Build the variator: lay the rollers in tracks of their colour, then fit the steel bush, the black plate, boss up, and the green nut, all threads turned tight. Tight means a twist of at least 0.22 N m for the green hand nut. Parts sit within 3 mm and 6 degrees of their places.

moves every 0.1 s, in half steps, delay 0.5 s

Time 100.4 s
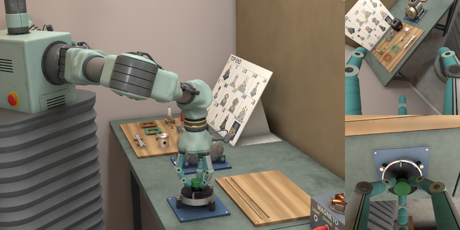C516 R511649595500600500457500410027t500478646i519510646m482511646e476563540 L398592756573566484479500402142t500582647i571459647m429459647e309606761

R498498501500658500500t500510496i483493493m514491493
R498498501500658500500t500511495i483493492m515490492e487556499
R498498501500658500500
R498498501500658500500e486560502
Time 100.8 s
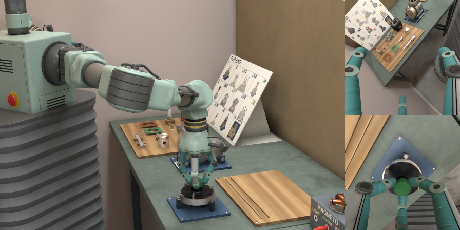C516 R511649595499600500404500471027t500478646i519510646m481511646e474570539 L398592756573566484479500402142t500582647i571459647m429459647e309606761

R500498500500658500500
R500498500500658500500t500509497i485495494m513492494e490560507
R500498500500658500500t500510496i484494493m514491493
R500498500500656500500t500511496i483493492m515491492e489568511
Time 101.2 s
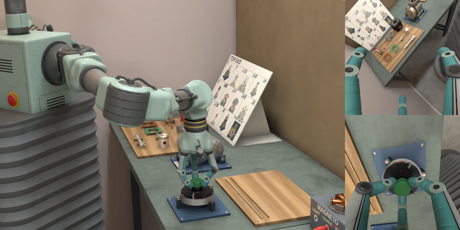C516 R511649595500600501414499552027t500478646i518510646m481510646e472578538 L398592756573566484479499402142t500582647i571459647m429459647e309606761

R499498498498648501500
R499498498500610500500
R499498498500566500500
Rt500509496i485495493m512492493
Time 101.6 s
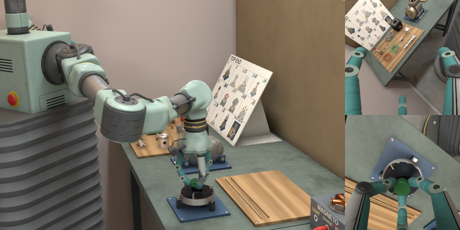C516 R511649595500600501481499598027t500478646i518510646m481510646e469587538 L398592756573566484479500402142t500582647i571459647m429459647e309606761

Rt500510495i484494492m514491492
Rt500509496i485495493m512492493
Rt500507497i488496495m510493495
Rt500505498i491497496m508495496
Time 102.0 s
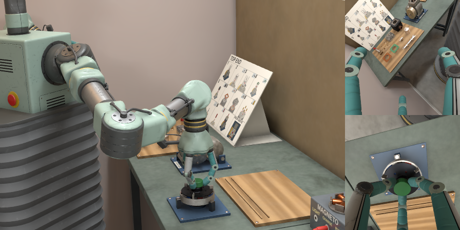C516 R511649595500600500551500586027t500478646i518510646m481510646e468596540 L398592756573566484479499402142t500582647i571459647m429459647e309606761

R499496498500494500500t500502499i497499499m503498499
R499498498500480500500t500499500i501500500m500501500
R498498499500442500500t500498500i501501500m498501500e508478498
R498498499499400498500t500497500i502501500m497502500
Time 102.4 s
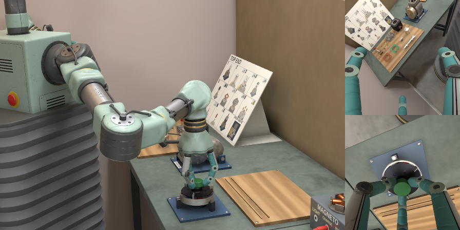C516 R511649595500600501558500582027t500478646i518510646m481510646e468597540 L398592756573566484479499402142t500582647i571459647m429459647e309606761

R498498499499368498500t500497500i503501500m497502500e512446492
R498496501500350500500t500498500e517440493
R498496501500346500500t500499500
R498496501500344500500i502502500m499501500e515442496
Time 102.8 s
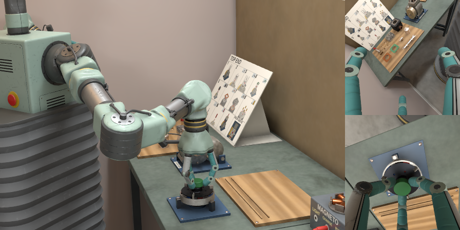C516 R511649595500600501553500585030t500476646i520511647m480511646e468597540 L398592756573566484479499402142t500582647i571459647m429459647e309606761

R498498499500344500500t500499500m499501500
R498498499500342500500t500499501e517444501
R498498499500342500500i501501500
R498496501500342500500t500499501e515448502
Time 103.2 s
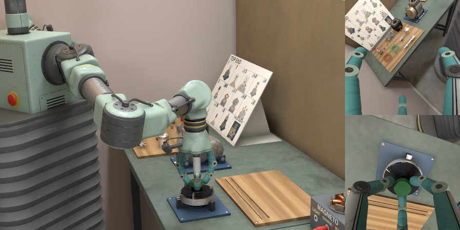C516 R511649595500600500489500599036t500473646i522512647m477513646e469590539 L398592756573566484479500402142t500582647i571459647m429459647e309606761

R498496499500344500500m499501500
R500496500500344500500e518454505
R498498499500342500500
R500498500500342500500e517456510
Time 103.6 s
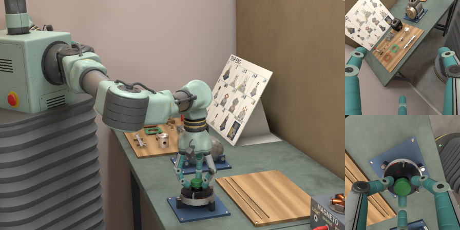C516 R511649595500600500419500559039t500472646i524514647m476514646e471580538 L398592756573566484479500402142t500582647i571459647m429459647e309606761

R498498499500342500500
R498498499501344502500e515460510
R498498499501344502500
R498498499501344502500
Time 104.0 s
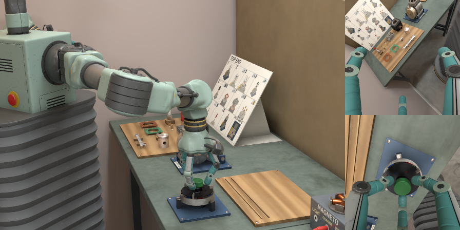C516 R511649595500600500402500480041t500472647i524514647m476514646e473572539 L398592756573566484479499402142t500582647i571459647m429459647e309606761

R500496500500342500500e516462514
R498496499500342500500
R498496501502342499500e511468511
R498496499502342499500
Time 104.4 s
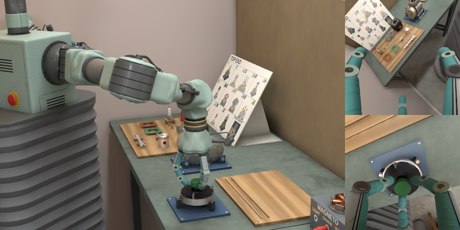C516 R511649595500600500449499414041t500472647i524514647m475515646e476565540 L398592756573566484479500402142t500582647i571459647m429459647e309606761

R498498499500342500500e512468513
R498498499500344500500
R498498499500344500500
R498496501500350500500e513470515
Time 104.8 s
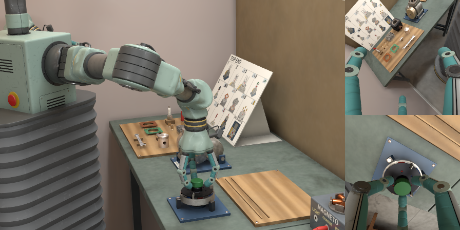C516 R511649595500600499530499405041t500472647i524514647m475515646e478559542 L398592756573566484479499402142t500582647i571459647m429459647e309606761

R498498499500388500500
R498498499
hold
hold
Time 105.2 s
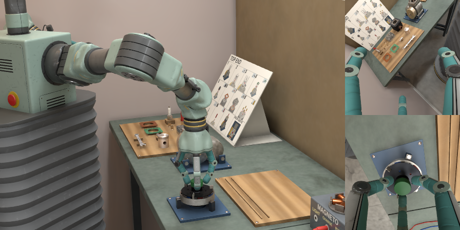C516 R511649595500600499591500458041t500472647i524514647m475515646e480553544 L398592756573566484479500402142t500582647i571459647m429459647e309606761

hold
hold
Rt500505500i496498500m503498501
Rt500506500i495497500m508495501
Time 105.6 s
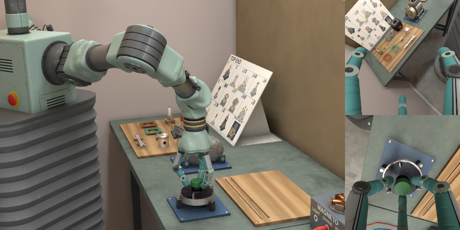C516 R511649595500600500599500515041t500472647i524514647m475515646e481549546 L398592756573566484479499402142t500582647i571459647m429459647e309606761

Rt500506500m504498500
Rt500505500i495497500m505497500
Rt500503498i497498498m503498498
Rt500506497i492495496m508495496
Rt500509496i488493494m512493494
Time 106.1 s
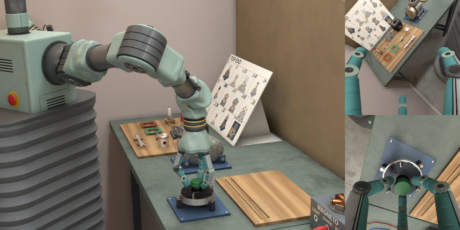C516 R511649595500600500599500516038t500474647i523514647m476514647e481549546 L398592756573566484479499402142t500582647i571459647m429459647e309606761

Rt500509496
R498496501500506500500i489494495
R498496499500546500500
R499496498500592500500e493520490
R499496498500630500500i489495495
R500496500500648500500e489534484
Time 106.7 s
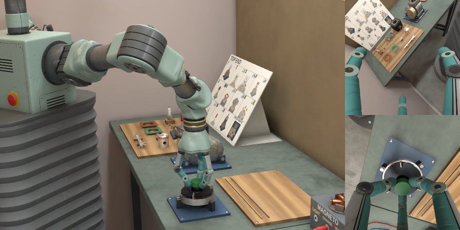C516 R511649595500600500599500516028t500478646i519511646m481511646e481549546 L398592756573566484479499402142t500582647i571459647m429459647e309606761

R498496501500654500500
R498496501499656498500e487538485
R498496499499656498500
R498496499499658498500
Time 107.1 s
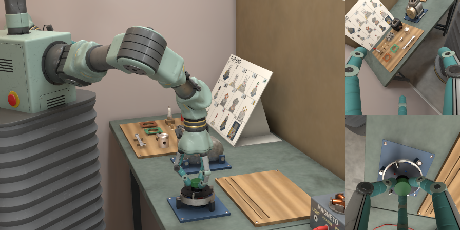C516 R511649595500600500600500490027t500478646i520510646m482511646e481550546 L398592756573566484479500402142t500582647i571459647m429459647e309606761

R498496499500658500500e489540489
R498496499500658500500
R498496499500658500500i489496495m509493495e486544487
R498496499500658500500
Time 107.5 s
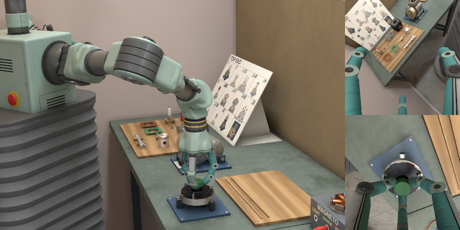C516 R511649595500600500561500421027t500478646i519510646m482511646e479555543 L398592756573566484479500402142t500582647i571459647m429459647e309606761

R498496499500658500500e487542489
R498496499500658500500
R498496501500656500500e488548493 Le502498499
R498496501500656500500
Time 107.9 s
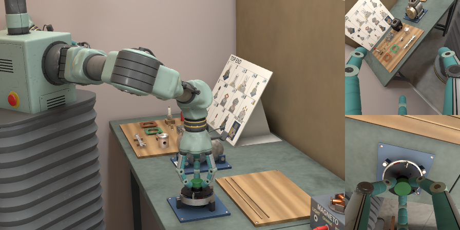C516 R511649595500600500483500402027t500478646i519510646m482511646e477561541 L398592756573566484479499402142t500582647i571459647m429459647e309606761

R498496501500658500500e486552494
R498496501500658500500
R498496501500658500500e487554497
R498496501500658500500
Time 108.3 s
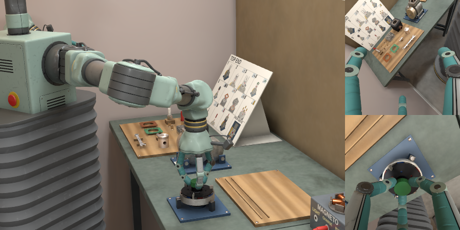C516 R511649595499600500415500447028t500478646i519511646m481511646e475567539 L398592756573566484479499402142t500582647i571459647m429459647e309606761

R498496501500658500500e488562503
R498496501500658500500t500509497i488495495m511492495
R498496501500656500500t500508497i489495495m510493495e490562507
R498496501500656500500t500509497i488495495
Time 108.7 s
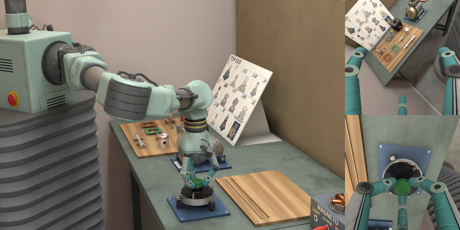C516 R511649595500600501404499527028t500478646i519511646m481511646e472575538 L398592756573566484479500402142t500582647i571459647m429459647e309606761

R498496501500656500500t500511496i486494494m512492494e491562511
R498496501500650500500t500509496i488495495m510493495
R498496501500612500500i489496495
R498496501500566500500t500510496i487495495m511492495
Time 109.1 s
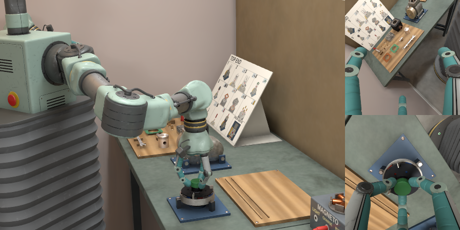C516 R511649595500600501456499590027t500478646i519511646m481511646e470584538 L398592756573566484479499402142t500582647i571459647m429459647e309606761

Rt500509496i489496495m510493495
Rt500510496i487495495m511492495
Rt500511495i486494493m513492493
Rt500509496i489496495m510493495
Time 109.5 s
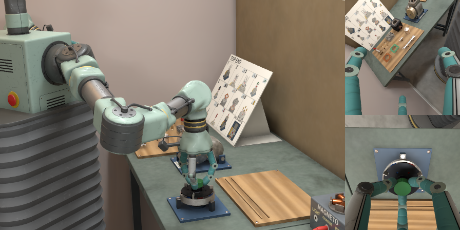C516 R511649595500600500535500594027t500478646i519511646m481511646e468593539 L398592756573566484479500402142t500582647i571459647m429459647e309606761

Rt500507498i492497497m508495497
R499496498500494500500t500502499i497499499m503498499
R499496498500480500500t500499500i501500500m499500500
R499496498500442500500t500498500i502501500m498501500e505480496
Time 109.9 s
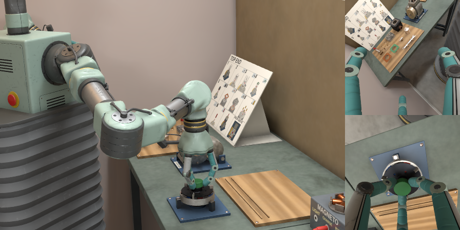C516 R511649595500600500553500585027t500478646i519511646m481510646e468596540 L398592756573566484479500402142t500582647i571459647m429459647e309606761

R498496499500400500500t500497500i503502500m497502500
R498496499500368500500t500496500i503502500m497503500
R498498499500352500500e512444492
R498498501500346500500i502501500m498502500
R498498501500344500500m498501500
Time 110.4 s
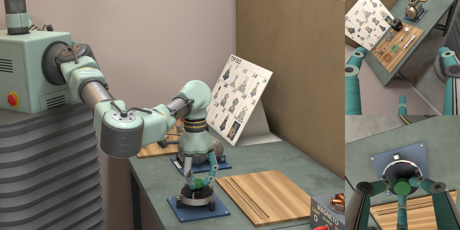C516 R511649595500600500548500588030t500477647i520512646m480511647e468595540 L398592756573566484479499402142t500582647i571459647m429459647e309606761

R498498501500342500500i501501500e516440498
R498498499500342500500
R498498499502342499500t500499500e513450503
R498496499500344500500i501500500
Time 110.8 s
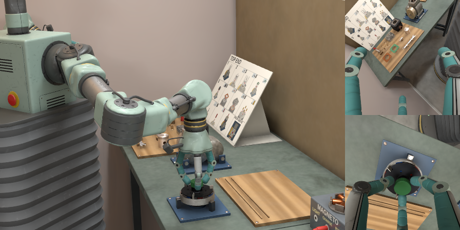C516 R511649595500600500484500599038t500472647i523513646m477513647e469588539 L398592756573566484479499402142t500582647i571459647m429459647e309606761

R498496499500344500500e516452506
R498496501500344500500
R500498500500342500500e517458510
R499498498501342502500
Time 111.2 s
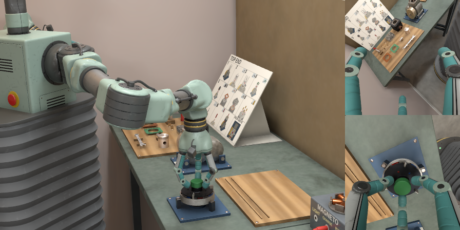C516 R511649595500600500416500554040t500472647i524514646m475514647e472579538 L398592756573566484479500402142t500582647i571459647m429459647e309606761

R499498498500342500500e515460510
R498496499500342500500
R498496499500342500500e513462511
R498498499500344500500
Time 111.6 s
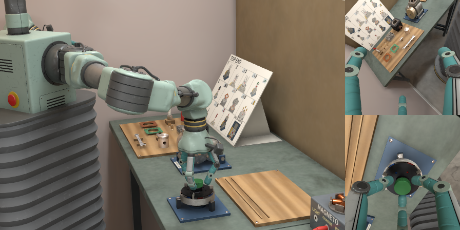C516 R511649595500600500403500474041t500471647i525514646m475514647e474571539 L398592756573566484479499402142t500582647i571459647m429459647e309606761

R498498499500344500500
R498498501501344502500e513462511
R498496501501342502500
R498496501501342502500e511470511
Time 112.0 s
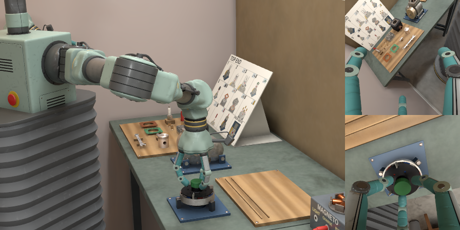C516 R511649595500600499455499411041t500471647i525514646m475514647e476564540 L398592756573566484479500402142t500582647i571459647m429459647e309606761

R498498499500342500500
R498498499502342499500
R498498499500342500500e513468515
R499496498500350500500
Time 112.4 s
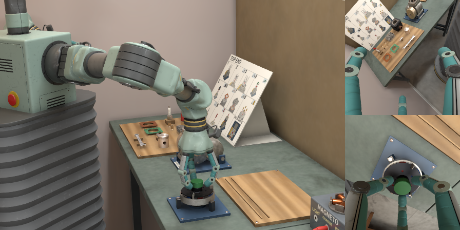C516 R511649595500600499536499407041t500471647i525514646m475514647e478558542 L398592756573566484479500402142t500582647i571459647m429459647e309606761

R498496501500390500500
R498498499500436500500
R498498499500472500500
hold
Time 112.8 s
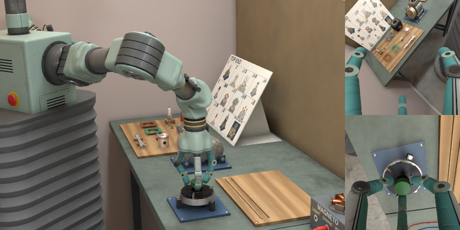C516 R511649595500600500593500464041t500471647i525514646m475514647e480553544 L398592756573566484479500402142t500582647i571459647m429459647e309606761

hold
hold
Rt500505500i497498500m504498500
Ri496498500m505498500
